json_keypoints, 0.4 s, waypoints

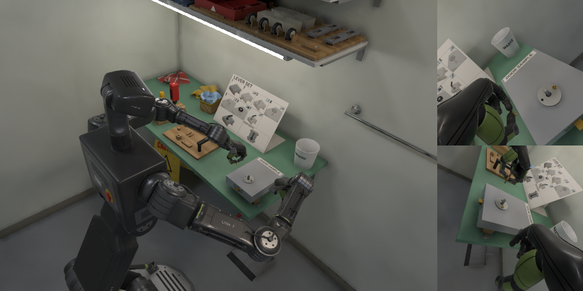R 538 -281 121, 1 0 -100, 44 90 1, 40, tips 15 9 125, 15 85 125, 6 44 74, -10 40 66, -21 39 59. L 551 -10 126, 3 0 -100, -99 16 -3, 0, tips 18 -35 106, 19 -54 108, 7 -44 66, -10 -41 59, -22 -40 54. Base. Camera -289 -797 1147, 52 58 -63, 76 -65 4
{"right": {"points": [536.7, -281.6, 240.6, 524.6, -308.2, 120.4, 551.3, -254.2, 120.8], "thumb": [14.9, 8.8, 124.7], "index": [15.0, 84.6, 125.3], "middle": [6.3, 43.6, 74.0], "ring": [-9.9, 40.3, 65.6], "little": [-21.2, 38.6, 59.1]}, "left": {"points": [547.5, -9.2, 246.4, 541.0, -8.2, 126.1, 560.7, -11.3, 126.7], "thumb": [17.8, -34.8, 106.2], "index": [19.4, -53.9, 107.6], "middle": [6.7, -44.0, 66.4], "ring": [-9.9, -41.0, 59.0], "little": [-21.7, -40.5, 53.5]}, "base": [0.0, 0.0, 0.000]}

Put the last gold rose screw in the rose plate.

{"right": {"points": [536.8, -281.8, 240.4, 524.5, -308.5, 120.2, 551.3, -254.2, 120.7], "thumb": [14.8, 8.4, 124.6], "index": [15.0, 84.8, 125.3], "middle": [6.3, 43.7, 73.9], "ring": [-10.0, 40.2, 65.6], "little": [-20.8, 38.8, 58.7]}, "left": {"points": [551.7, -70.5, 230.6, 545.5, -69.7, 110.4, 565.2, -72.6, 111.0], "thumb": [18.2, -37.9, 104.9], "index": [19.0, -51.6, 106.4], "middle": [6.7, -44.0, 66.3], "ring": [-10.0, -41.1, 58.8], "little": [-21.4, -40.5, 53.4]}, "base": [-0.1, -0.1, 0.000]}
